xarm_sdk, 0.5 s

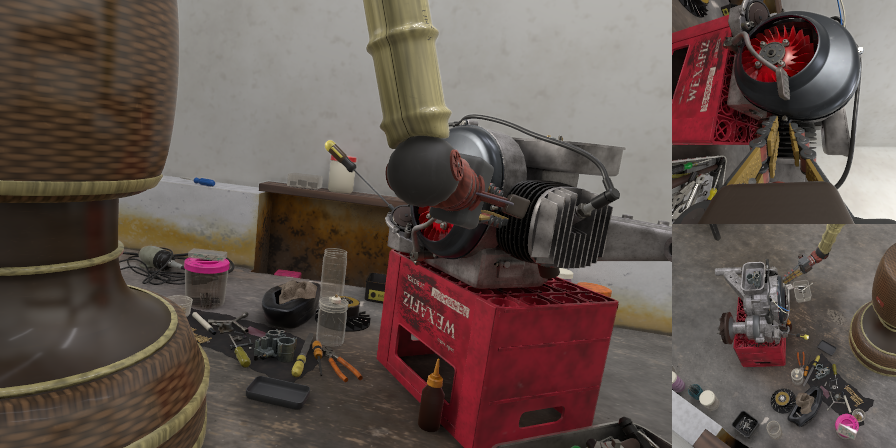R 518 -480 444, 97 10 -22, 22 -6 97, 18. Camera -237 -807 538, 74 65 -18, 67 -74 10
arm.set_servo_cartesian([517.9, -480.2, 444.4, 102.6, -4.7, 94.8])
arm.set_gripper_position(114)

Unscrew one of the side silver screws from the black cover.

arm.set_servo_cartesian([523.8, -478.9, 444.9, 102.9, -4.1, 94.7])
